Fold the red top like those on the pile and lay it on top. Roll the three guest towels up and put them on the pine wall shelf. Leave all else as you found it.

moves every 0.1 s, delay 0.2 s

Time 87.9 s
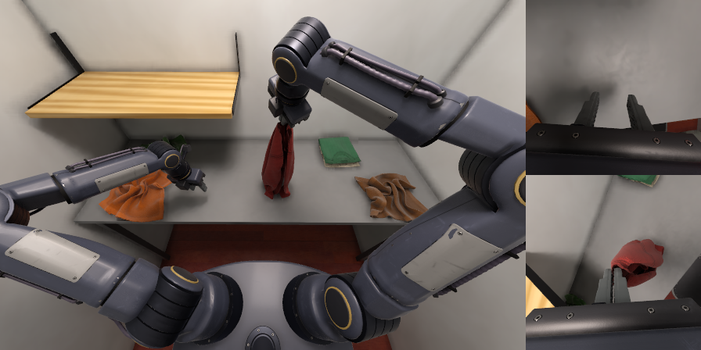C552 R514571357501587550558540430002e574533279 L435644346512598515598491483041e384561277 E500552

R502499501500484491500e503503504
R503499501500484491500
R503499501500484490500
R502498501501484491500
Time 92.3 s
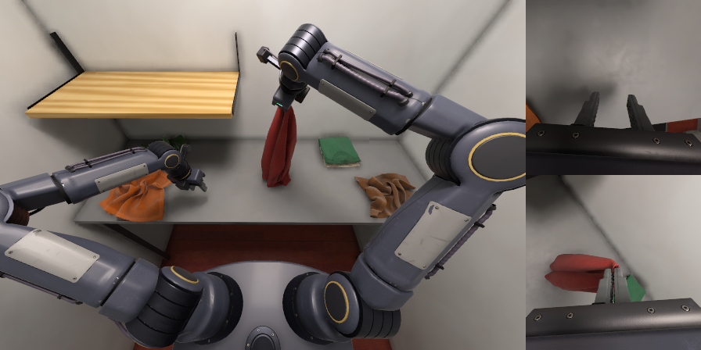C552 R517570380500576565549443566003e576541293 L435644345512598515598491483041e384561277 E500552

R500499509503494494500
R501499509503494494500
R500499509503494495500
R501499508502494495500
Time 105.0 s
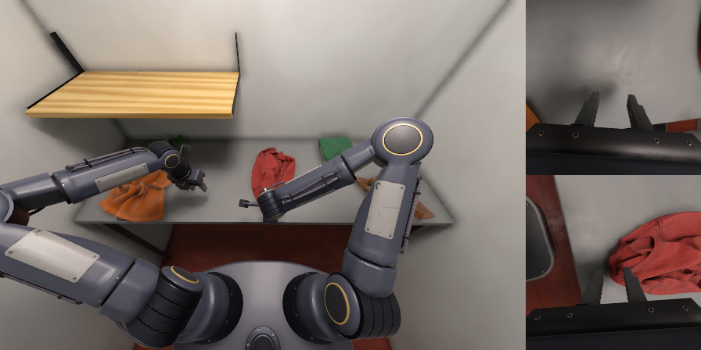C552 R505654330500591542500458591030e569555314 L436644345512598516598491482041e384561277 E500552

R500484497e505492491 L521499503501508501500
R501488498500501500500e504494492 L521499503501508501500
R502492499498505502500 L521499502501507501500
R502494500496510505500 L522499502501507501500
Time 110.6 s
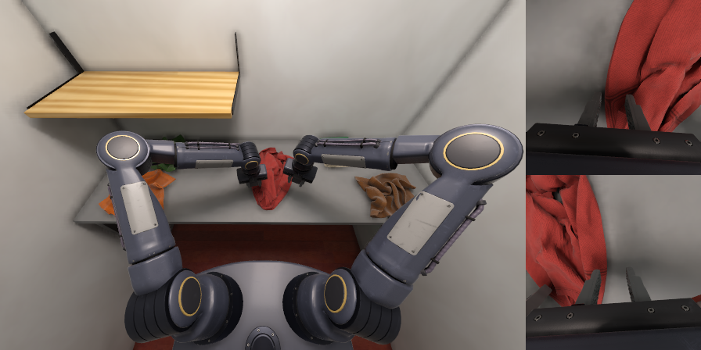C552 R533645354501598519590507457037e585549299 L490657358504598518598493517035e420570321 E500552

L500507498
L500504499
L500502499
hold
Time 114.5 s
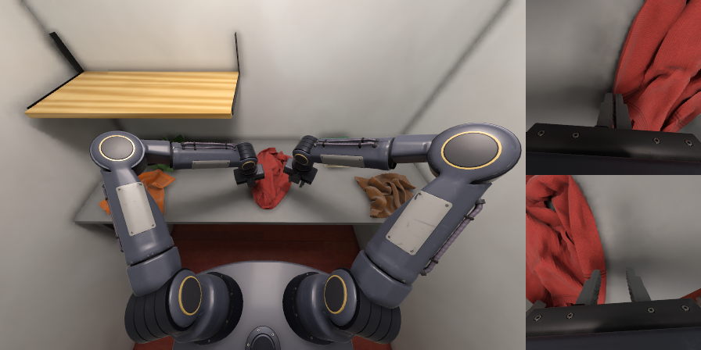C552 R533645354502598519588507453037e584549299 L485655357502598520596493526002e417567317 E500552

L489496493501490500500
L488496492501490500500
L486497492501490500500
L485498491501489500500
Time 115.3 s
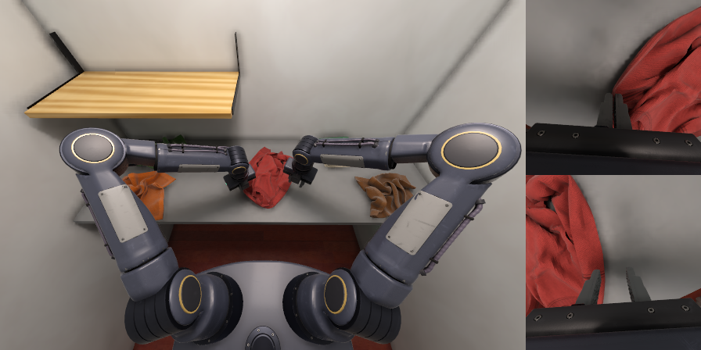C552 R533645354502598519588507453037e584549299 L475652352496597522584491553002e412560310 E500552

hold
hold
hold
hold
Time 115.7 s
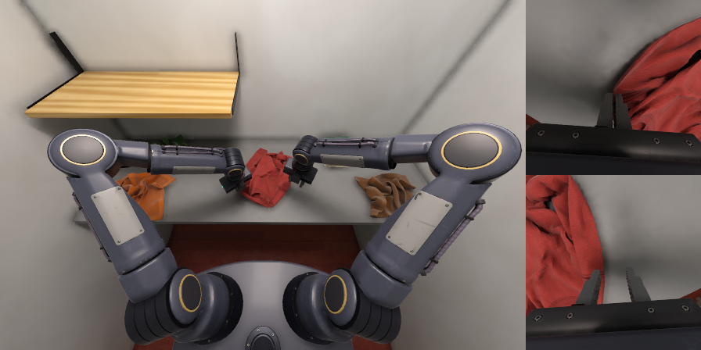C552 R533645354502598519588507453037e584549299 L473652351495598522582492557002e412560309 E500552

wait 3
R498499500
R490500502
R482501504499500499497
R478503504
R479505504500500499500e487509519
R481507503500500499500e488510517
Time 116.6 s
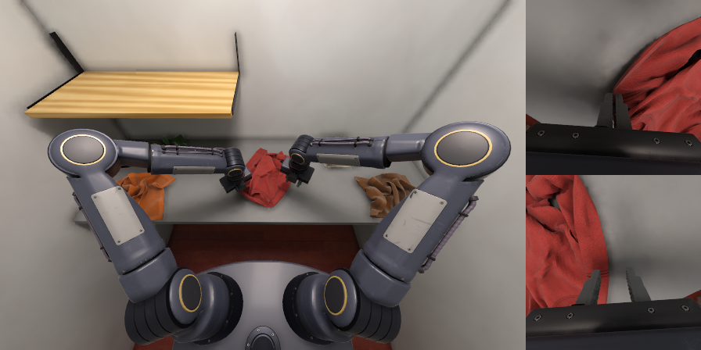C552 R527645355503598518588506453037e580550303 L473652351495598522582492557002e412560309 E500552

R484508503500500499500e489509515 L500500499
R488508502500500499500
R492509500500500499500
R495512499
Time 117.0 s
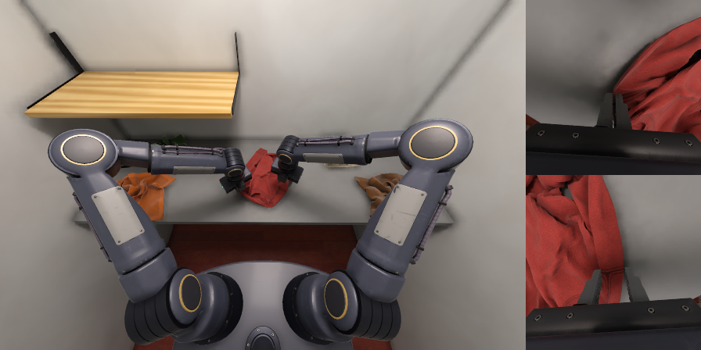C552 R521648357504598517588504453034e576554309 L473652351495598522582492557002e412560309 E500552

R496515499
R497516499
R498516499
R499513499
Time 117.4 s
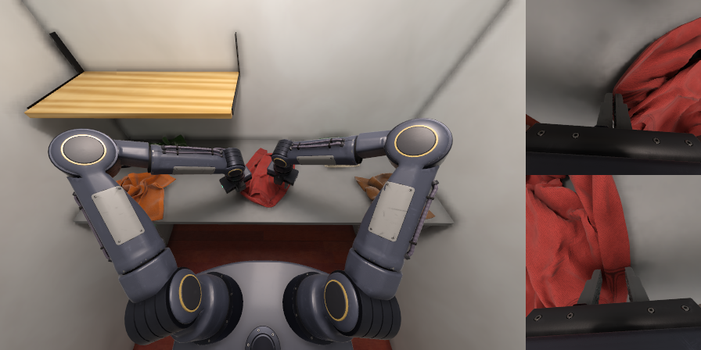C552 R518655357505598517588504453034e573556313 L473652351495598522582491557002e412560309 E500552

R500510499
R500507499
R500505499
hold
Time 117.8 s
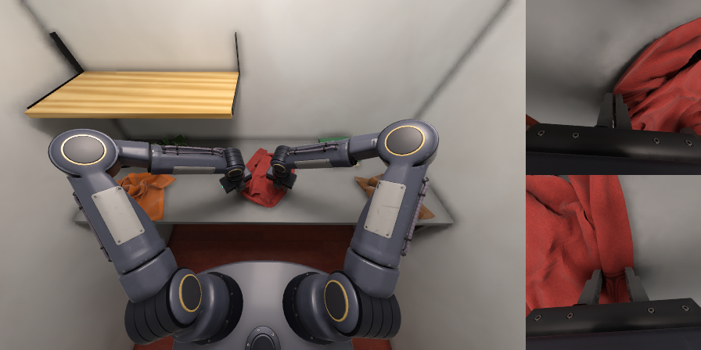C552 R518659357505598517588504453034e572558315 L473652351495598522582491557002e412560309 E500552

hold
R500500499500500500494
hold
hold
hold
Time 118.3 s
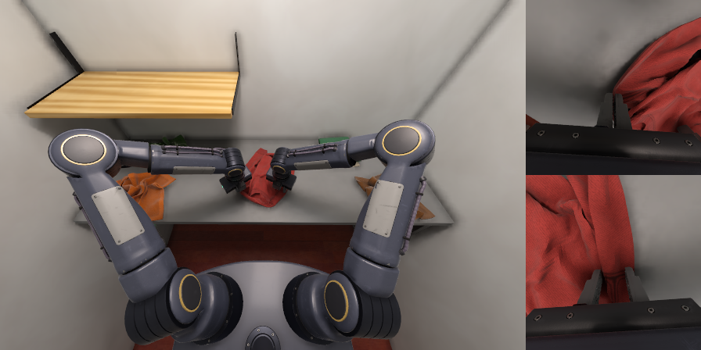C552 R518661357505598517588504453032e572559315 L473652351495598522582491557002e412560309 E500552

hold
hold
R500499500500500500495
hold
R500499499
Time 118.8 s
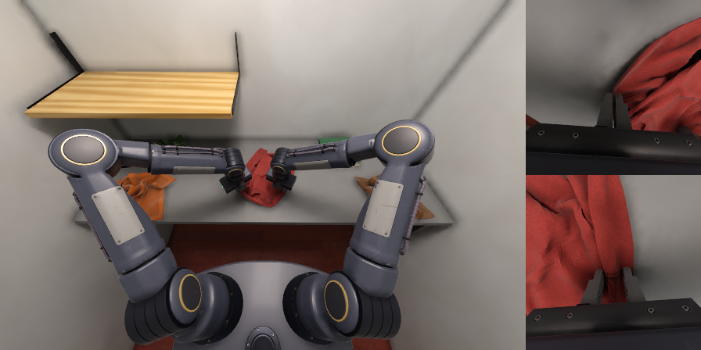C552 R518660357505598517588504453023e572559315 L473652351495598522582491557002e412560309 E500552

hold
R501499499500500500494
hold
hold
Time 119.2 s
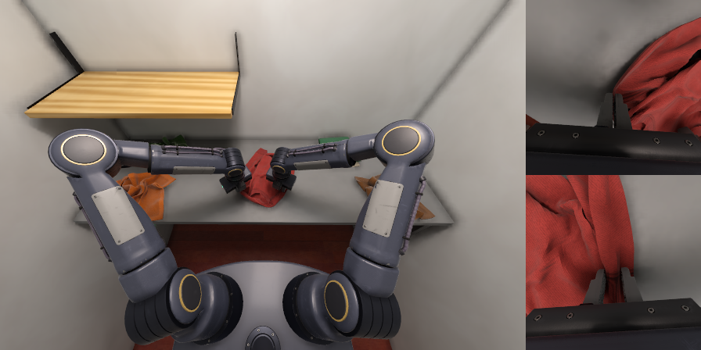C552 R518660357505598517588503453017e572559315 L473652351495598522582491557002e412560309 E500552

hold
R500500499500500500495
hold
hold
R500499499
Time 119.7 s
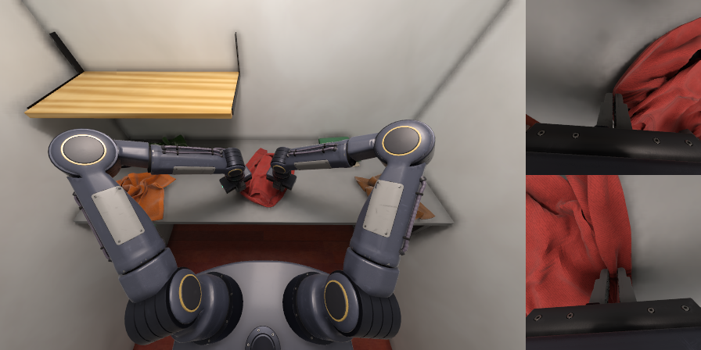C552 R518660357505598517588503453012e572559315 L473652351495598522582491557002e412560309 E500552

R500499499500500500494
R500499499500500500494
hold
hold
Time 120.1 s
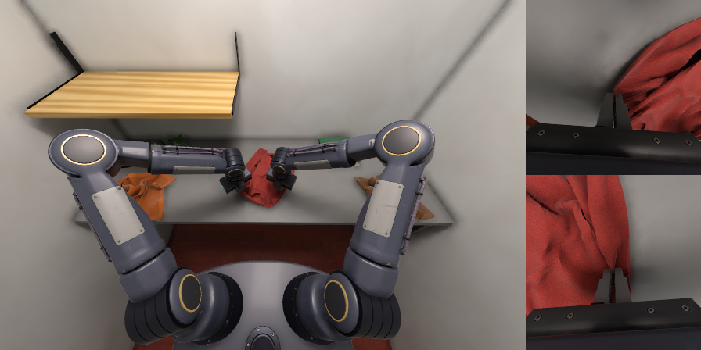C552 R518660357505598517588503453004e572559315 L473652351495598522582491557002e412560309 E500552

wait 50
R500498499
R501493499
R503488499
R504485499
R504485499e506496494
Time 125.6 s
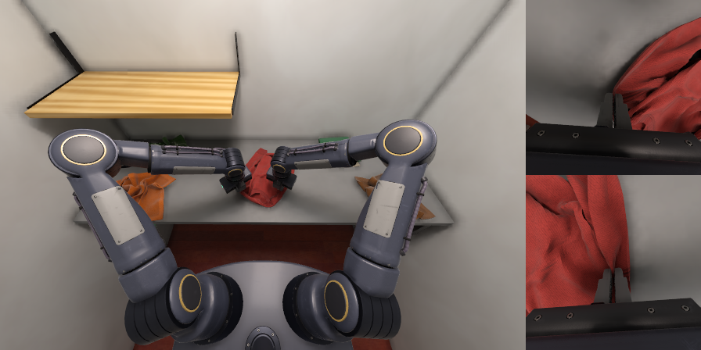C552 R519658357505598517588503453004e573558314 L473652351495598522582491557002e412560309 E500552

R502490499e505499497
hold
hold
hold
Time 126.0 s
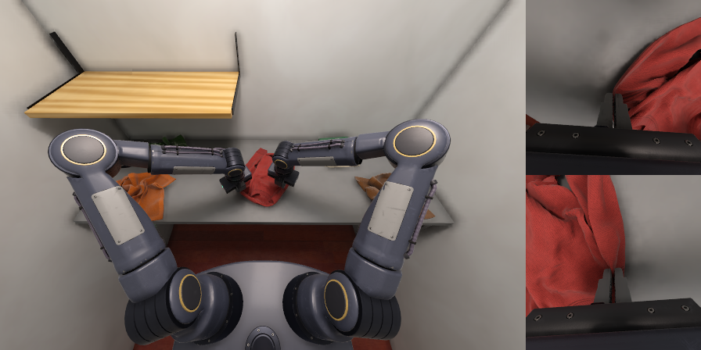C552 R520654357505598517588503453004e574556312 L473652351495598522582492557002e412560309 E500552

hold
R503493497501502501500 L500494499501499499500
R506487495502504502500 L500488498501498499500
R507483493502505502500 L501485497501498499500
R507484493502504502500 L501485497501498499500
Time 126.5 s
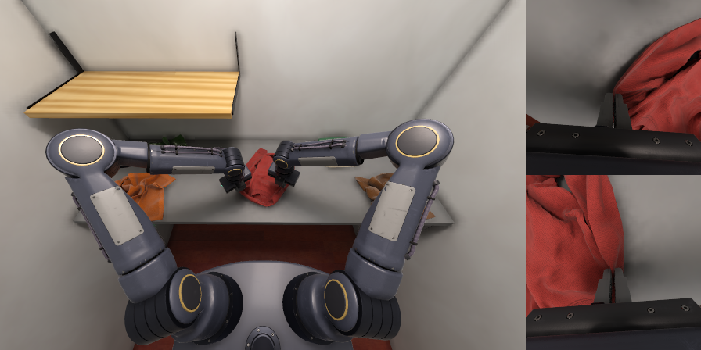C552 R521652356504598518587505450004e576554310 L473650350496597522581490558002e411558307 E500552

R507484493502504502500 L501485498501498498500
R507485493502505502500 L501486497501498498500
R506485493502505502500 L501486497501498498500
R507484493502505502500 L500485498501498499500
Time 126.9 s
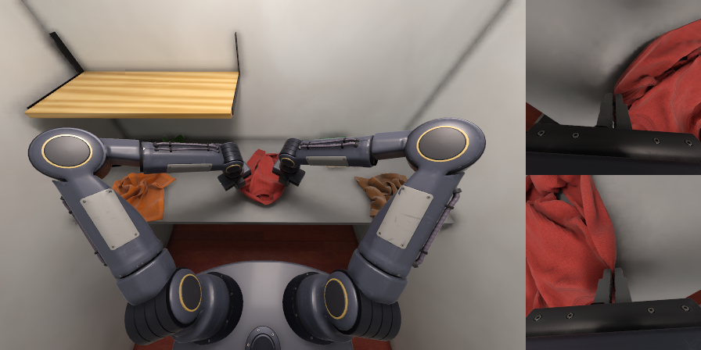C552 R524645353503598521583510444004e578549303 L473644350498597524579487560002e411555304 E500552

R507484493502504502500 L500485498501497499500
R507484493502504502500 L501486498501497498500e497496494
R507484493502505502500 L501486497e496497494
R507484493501505502500 L500485497501498499500
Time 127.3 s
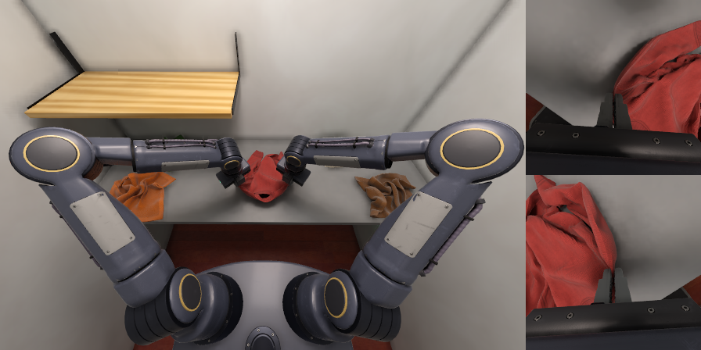C552 R527639351501597523579514440004e581545296 L473638349499597525577485562002e410552300 E500552

R507485493501504502500 L500485498501498499500
R506486494502504502500 L501487498501498498500
R504490496 L500491498
hold
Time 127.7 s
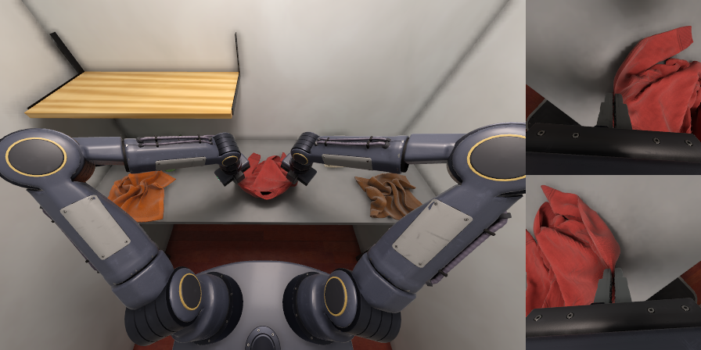C552 R529633349500597525575517436004e582541288 L473633349500597526575483564002e409550297 E500552

R500499499 L500499500
hold
hold
hold
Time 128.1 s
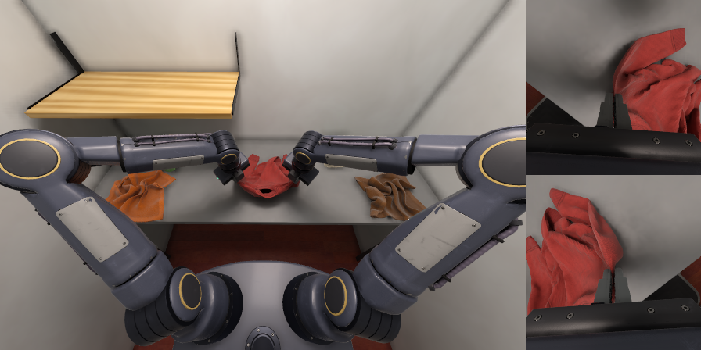C552 R529632348500597526574517435004e582540287 L473632349500597526575483564002e409550296 E500552

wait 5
R501490499502502500500 L500490499502498499500
R501481499504503501500e502495486 L499481499504497499500
R501475498505503502500e503493482 L499476498505497499500
R502476498505503502500 L499475498505497499500
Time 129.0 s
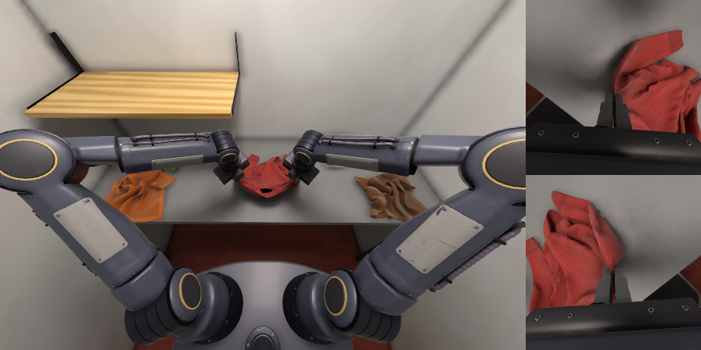C552 R530629348500596528573519434004e583539284 L473629349501596528573480565002e409548294 E500552

R502476499505503501500 L499476499504497498500
R501476499505503501500 L499476499505497498500
R500476499504503502500 L499477499505497498500e499493484
R501476499504503502500 L499476499505497499500
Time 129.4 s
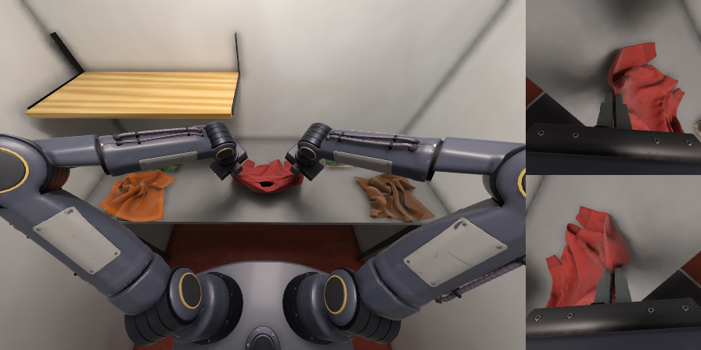C552 R530619348499594535569526433004e583536276 L473619348501594535570474567002e410543286 E500552

R502476499505503501500 L499476499504497499500
R502476499505503501500 L499475499505497498500
R501476498505503501500 L499476499505497498500
R501476499505503502500 L499476499505497498500
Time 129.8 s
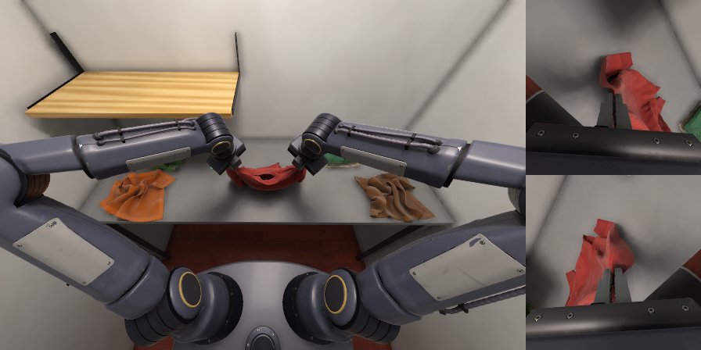C552 R531609348499591541566531432004e582533268 L473609348502591541567468568002e410539279 E500552

R501476499505503502500 L499476499505497499500
R502476499505503502500 L499476498505497499500
R501476499505503501500 L499476499505497498500e503495485
R501476499505503501500 L499476499504497498500
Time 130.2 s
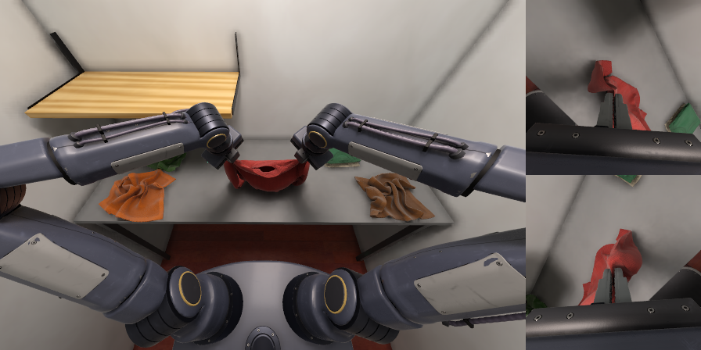C552 R531600348498588547562538431004e580531261 L472600348502588547563462568002e412536271 E500552

R501476499504503501500 L499476499504497498500
R502476498504503502500 L499476498505497499500
R502475498505503502500 L499475498505497499500
R502476499505503502500 L499476499505497498500
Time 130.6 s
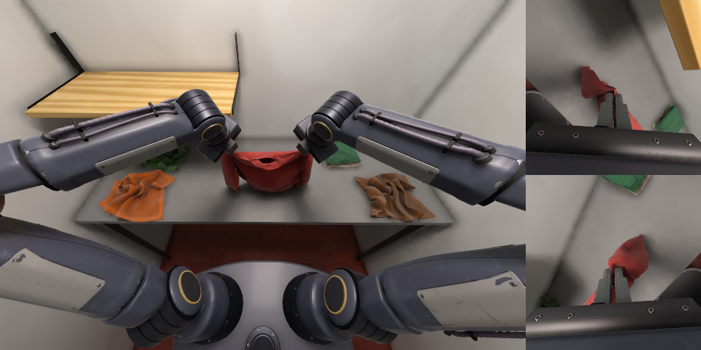C552 R532589348499585553558544431004e579530255 L472589348501584553559456568002e413534264 E500552

R501476499505503501500 L499476499505497498500
R501476499505503501500 L499476499505497498500
R501476498505503501500 L499475498505497499500
R502476498505503502500 L498476498505497499500
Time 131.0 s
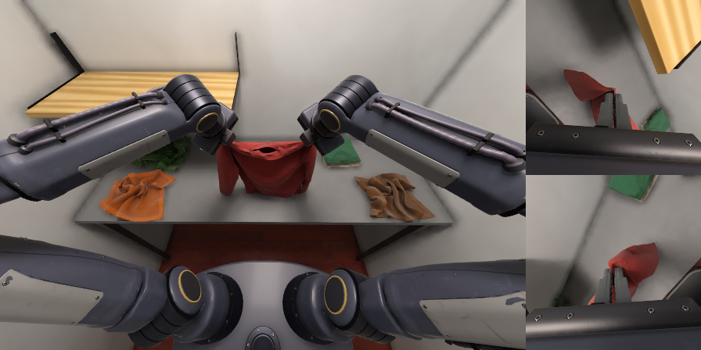C552 R532580348499581558554549432004e578530250 L471580348501581558555451567002e417531257 E500552

R502475498505503502500 L499476498505497498500
R502477498504503501500 L499478499505497498500
R501485499503502501500 L499485499
hold
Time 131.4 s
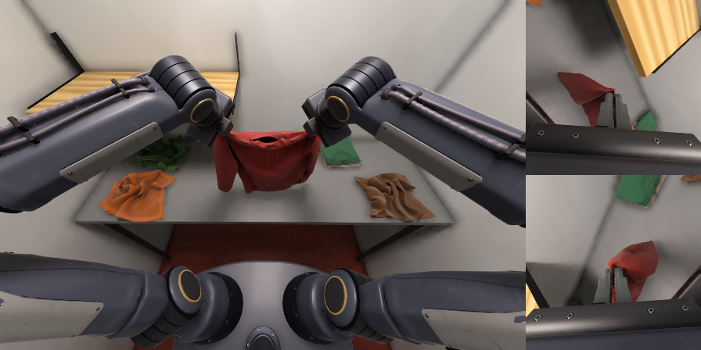C552 R533570348500577564550555433004e577530246 L471570348501577564551444566002e420530251 E500552

hold
hold
R500499499
hold
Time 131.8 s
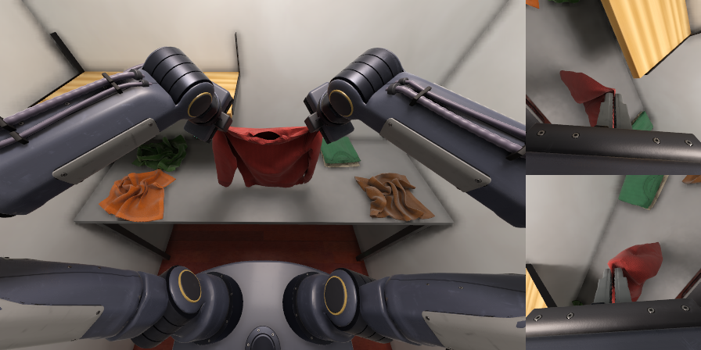C552 R533570348500577564549556433004e577530245 L471569348500576564551444566002e420530250 E500552

hold
hold
hold
hold
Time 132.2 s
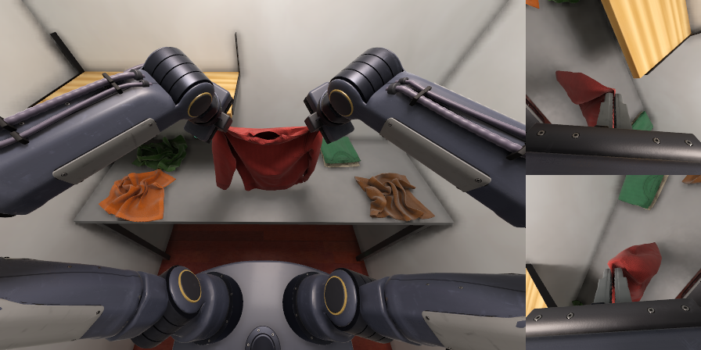C552 R533569348500577564550556433004e577530245 L471569348500577564551444566002e420530250 E500552

hold
hold
hold
hold
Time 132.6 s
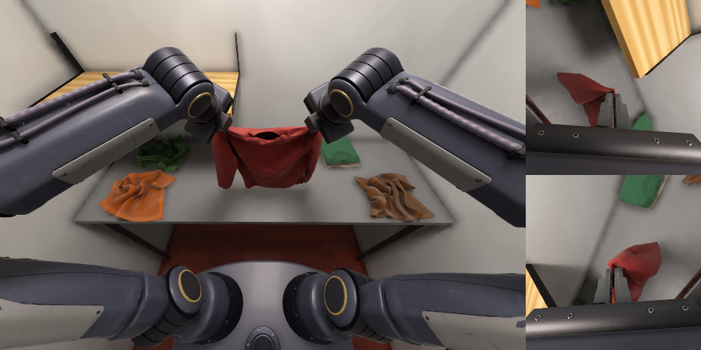C552 R533569348500577564550556433004e577530245 L471569348500577564551444566002e420530250 E500552

hold
hold
hold
hold
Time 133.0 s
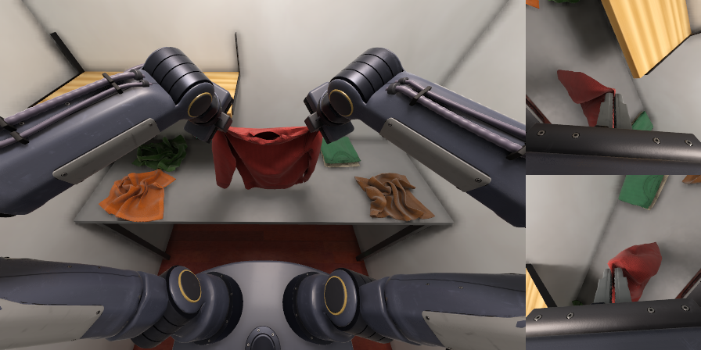C552 R533569348500577564550556433004e577530245 L471569348500577564551444566002e420530250 E500552

hold
hold
hold
hold
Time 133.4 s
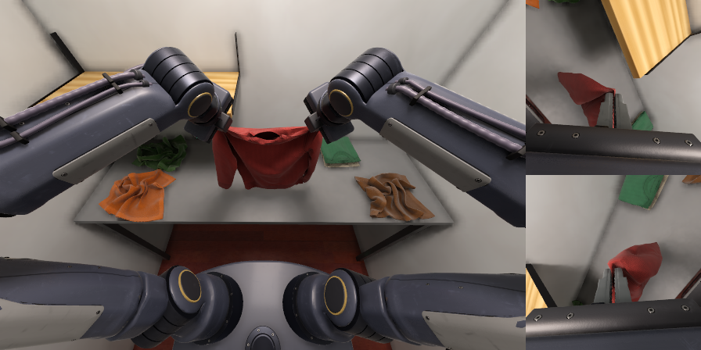C552 R533569348500577564550556433004e577530245 L471569348500577564551444566002e420530250 E500552

hold
hold
hold
hold
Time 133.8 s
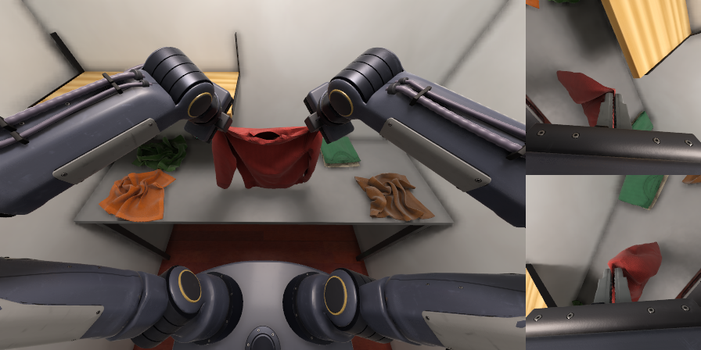C552 R533569348500577564550556433004e577530245 L471569348500577564551444566002e420530250 E500552

hold
hold
hold
hold
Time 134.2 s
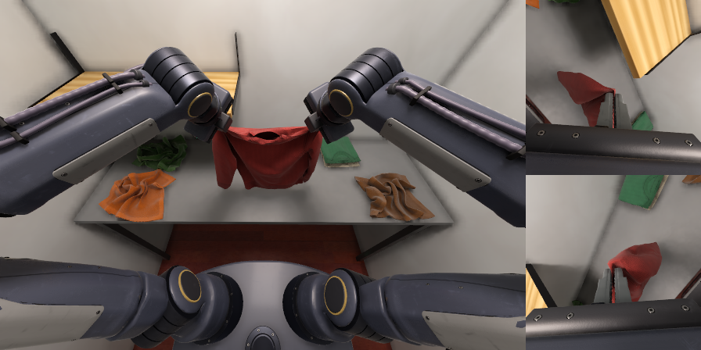C552 R533569348500577564550556433004e577530245 L471569348500577564551444566002e420530250 E500552

hold
hold
hold
hold
hold
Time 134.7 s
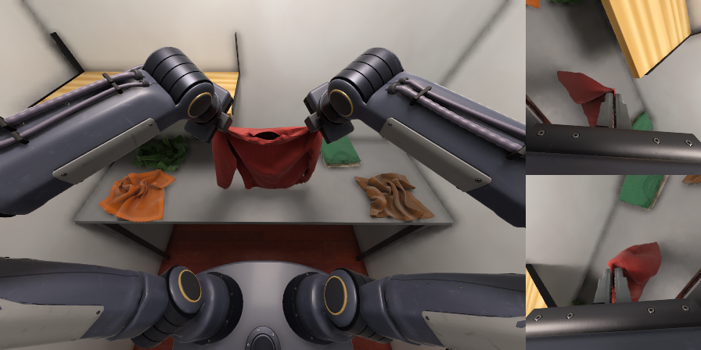C552 R533569348500577564550556433004e577530245 L471569348500577564551444566002e420530250 E500552

R500500488497500500500 L499499489497499500500
R500500478494500499500 L498499478494500500500
R500499473494500499500 L497499472494500500500
R500500474494499500500 L497500473494500500500
R501501477494499500500 L498501477493501501500e511499481
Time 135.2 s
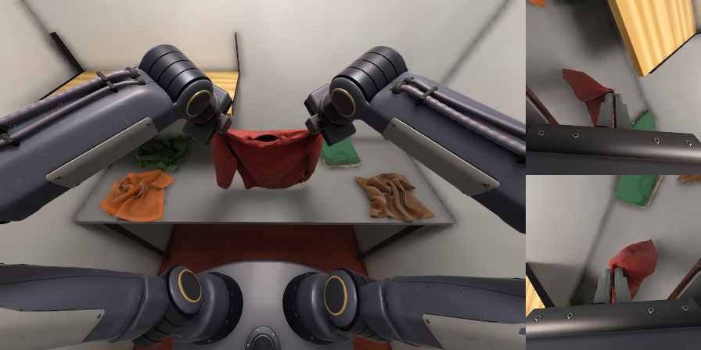C552 R533570342501580560550552431004e576530241 L470569343500580560551448569002e425529243 E500552

R500501479493499499500 L498501479493501501500e508500485
R500501480494499499500 L498502480494501501500
R500502482494499499500 L498502481495501501500
R500502484495499499500 L499502484495501501500
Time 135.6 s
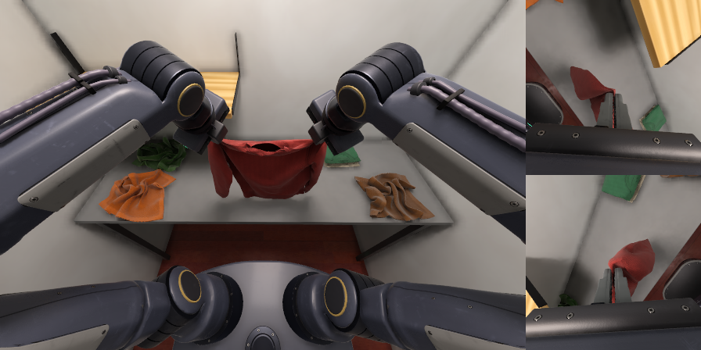C552 R533570333500585553551545427004e575530237 L469570334500585553552454573002e428529236 E500552

R500503487495499499500e496500493 L499503487495501501500
R500506488495499499500e496500494 L499506489495501501500
R500509489496499499500e498501495 L499509489496502501500
R500513490496498499500 L500513491496502501500
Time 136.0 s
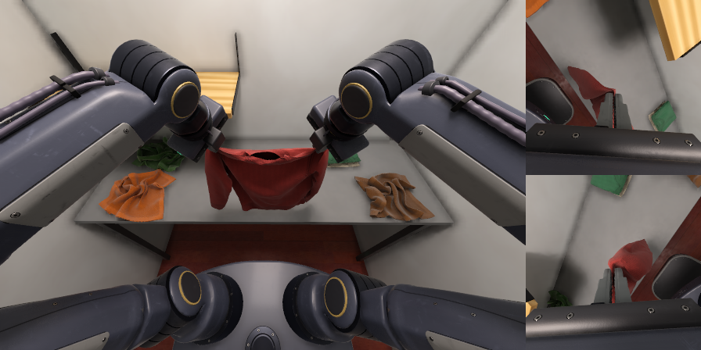C552 R533572327500589546553539425004e574531234 L469572327500589546554461575002e429529233 E500552

R501517492496498499500 L500517491496502501500
R500519494497497499500 L500519494497502501500
R500518496498497499500 L499519496498502501500
R500516500500498499500 L499516501500502501500
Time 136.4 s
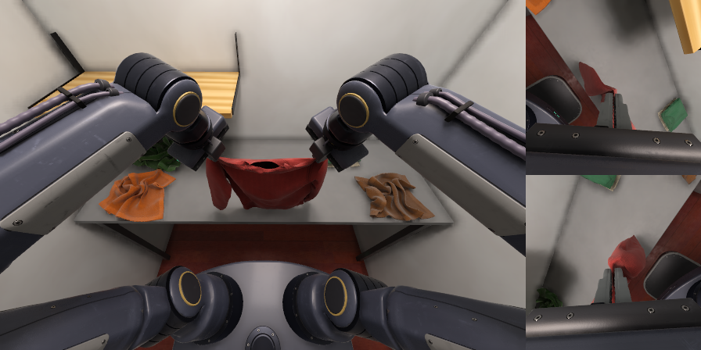C552 R533578324500591541556534424004e574531233 L469578324500591542557465575002e429530232 E500552

R500515506502498499500 L500514506502503501500
R500513512505497500500 L500513512505503500500
R500512518508497500500 L500513517508503500500
R500512521509497500500 L500512521509503500500
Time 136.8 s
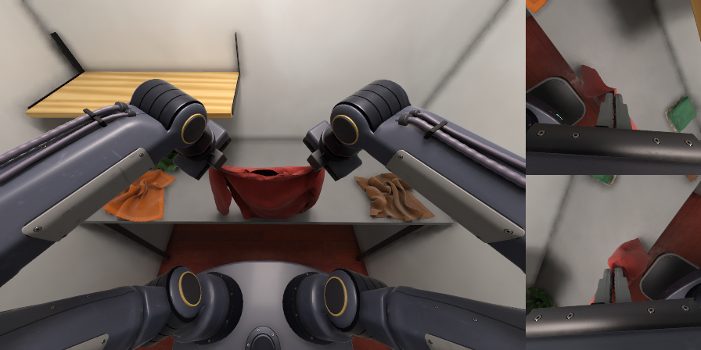C552 R533585326500590544559536427004e574531233 L469585326501590544560464572002e429530233 E500552

R500512524509498501500 L500512524509502499500
R501513526510498501500 L500513526509502499500
R501515525509498501500 L500514525509502499500
R500517524508498501500 L500516524508502499500
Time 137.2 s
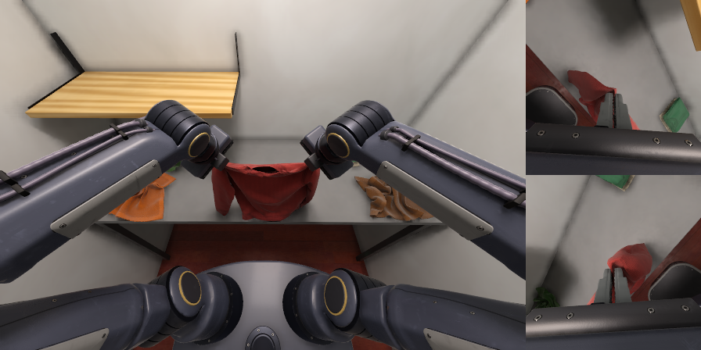C552 R533589334497585553561544434004e574530237 L469589334503585553561456566002e427529237 E500552

R500518523507498502500 L500518523507502498500
R500520524507498502500 L500521524507502498500
R501522524507499502500 L500522525507501498500
R500523526507499502500 L500523526507501497500
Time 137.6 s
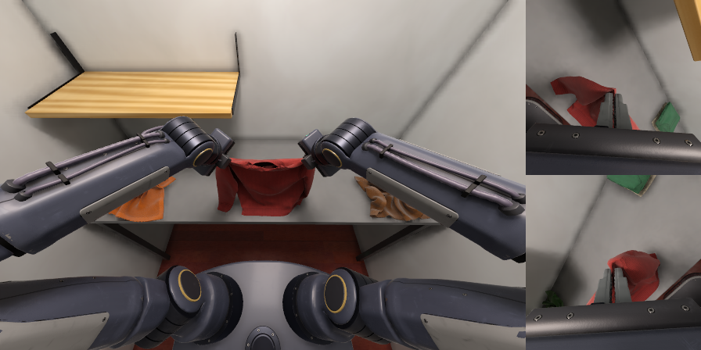C552 R533598346494577563562553441004e576530245 L469598346507578563562448558002e422529248 E500552

R500524526507499503500 L500524527507501496500
R500525527507499504500 L500526526507501496500
R501525526506499504500 L500525526507501497500
R500525526505499504500 L500525526506501496500
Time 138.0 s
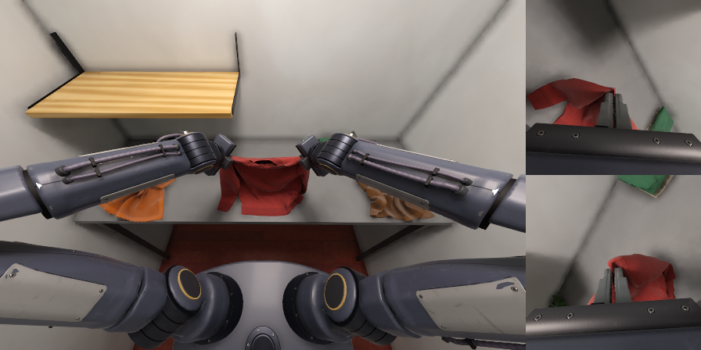C552 R533607355490572569560559447004e580531259 L469607355511572569560441553002e412534265 E500552

R500525526504500504500 L500525526504501496500e485521540
R500524525504500505500 L500523525503500495500
R500522525503500505500 L499522525502499495500
R501522525501500506500 L500522526501499494500
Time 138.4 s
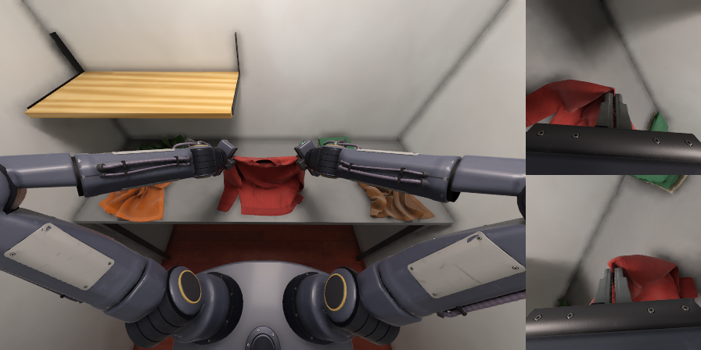C552 R533618366486567573557566451004e584536275 L469618366515567573558434548002e406542281 E500552

R501522526499501507500 L500522526500499493500
R501523526498502508500 L499522526498499492500
R500522526496502509500 L500522526497499491500
R501521525495502510500 L500522526495498490500
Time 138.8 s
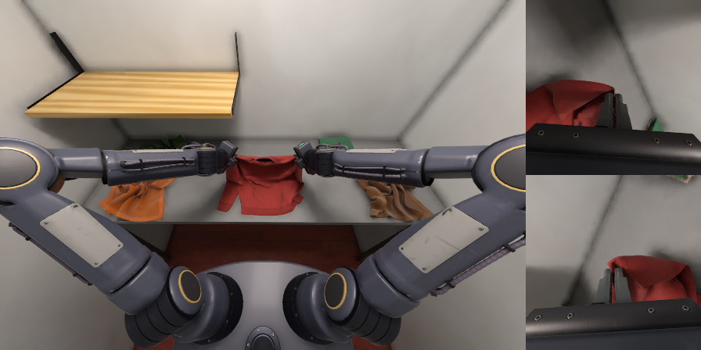C552 R533629378479565573549572450004e589545289 L469628378521565573549428549002e402553294 E500552

R501521525494502511500 L500522525494497488500
R501522525493503512500 L500521525493497488500
R500520524493503512500 L499520524493497488500
R500519524492503512500 L500518523492498488500
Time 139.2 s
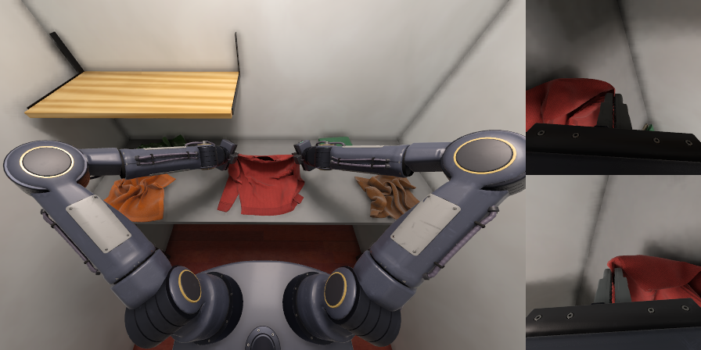C552 R534637388472567569538573444004e590553299 L469637388528567569538426556002e400563303 E500552

R500517522492503511500 L500517521492498489500
R500516520492502511500 L500516520492498489500
R500514518492502510500 L500515519492497490500
R501512516492502509500 L499513517492497491500
